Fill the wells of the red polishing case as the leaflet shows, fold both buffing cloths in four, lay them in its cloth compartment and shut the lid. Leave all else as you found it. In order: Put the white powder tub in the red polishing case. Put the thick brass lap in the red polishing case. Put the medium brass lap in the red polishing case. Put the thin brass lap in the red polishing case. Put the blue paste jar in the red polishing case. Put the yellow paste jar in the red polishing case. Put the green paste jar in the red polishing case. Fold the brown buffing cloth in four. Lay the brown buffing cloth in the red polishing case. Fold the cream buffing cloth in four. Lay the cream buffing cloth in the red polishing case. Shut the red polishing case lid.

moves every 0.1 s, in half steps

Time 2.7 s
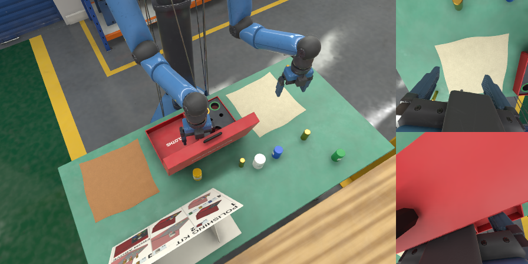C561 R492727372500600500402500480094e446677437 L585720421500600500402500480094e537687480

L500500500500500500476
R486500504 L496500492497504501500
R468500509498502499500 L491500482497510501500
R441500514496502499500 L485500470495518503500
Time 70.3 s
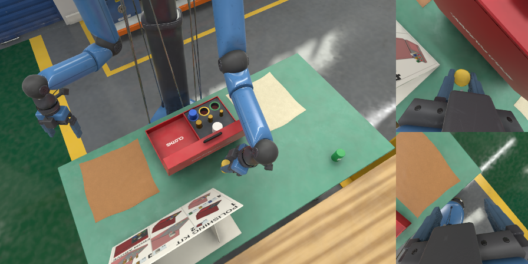C561 R368717374499598480400500506094e408679453 L520730348456588517538500593033e524668414

L599494533500474498500
L594494542500474498500
L586494550501472496500
L576496557501468494500
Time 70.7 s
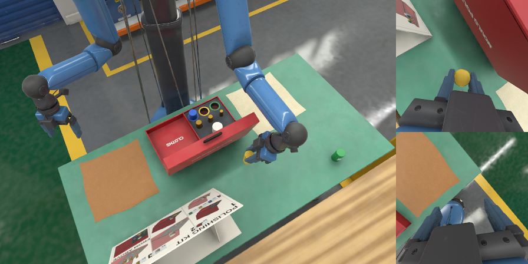C561 R368717374499598480400500506094e408679453 L541729357455589508517500599033e530671423

L567496563502466492500
L559496569500464490500
L552496576500464490500
L538494575502464490500
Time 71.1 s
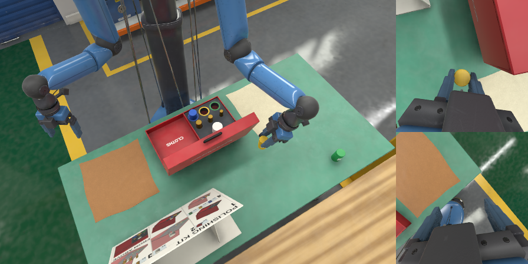C561 R368717374499598480400500506094e408679453 L555728372460592496490499599033e528676437

L524492572502466488500
L503488574503472484500
L483484574506478479500
L453482568510484473500
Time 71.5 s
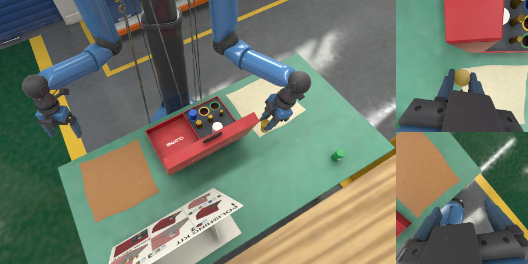C561 R368717374499598480400500506094e408679453 L556725388473596491467500595033e517679452

L428480563512490472500
L417480558512492472500
L414484552511492476500
L419490545505486487500
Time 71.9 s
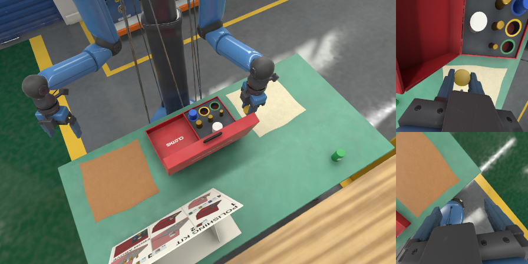C561 R368717374499598480400500506094e408679453 L539721401495600498460500592033e505678472

L425494538498478498500
L428500532494472507500
L431504527489468514500
L431504527487468516500
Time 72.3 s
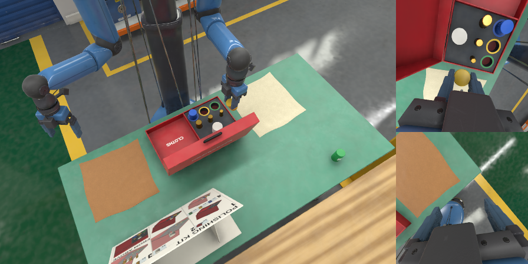C561 R368717374499598480400500506094e408679453 L523721409494600493442502582033e503673489

L429506526489468516500
L429508526489468514500
L430510524487466514500
L436516522487466516500
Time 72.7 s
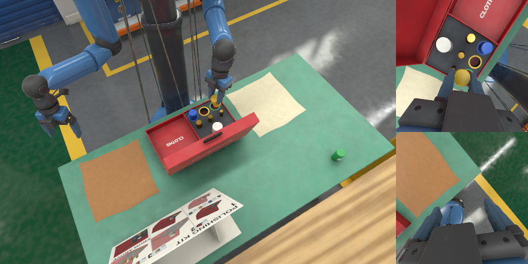C561 R368717374499598480400500506094e408679453 L507722415488598482423503564033e509665505

L445522519487470516500
L459534512482482517500
L473546505476492518500
L486542499479498514500
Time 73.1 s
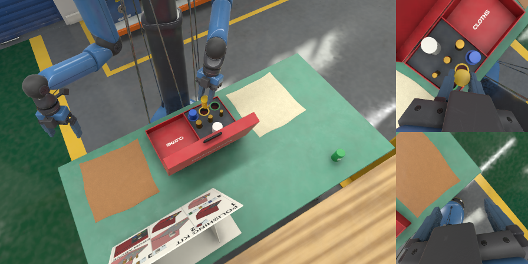C561 R368717374499598480400500506094e408679453 L498729418480592466415501552033e520658515

L494530499486500509500
L498518498493500505500
hold
hold
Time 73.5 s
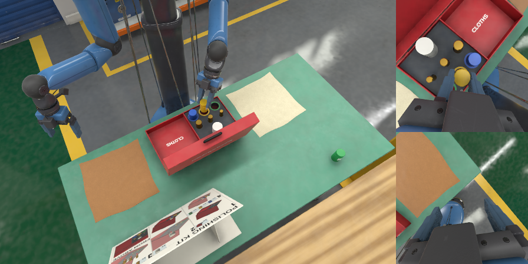C561 R368717374499598480400500506094e408679453 L498733417476589460415501552033e515657517

hold
hold
hold
L498504502
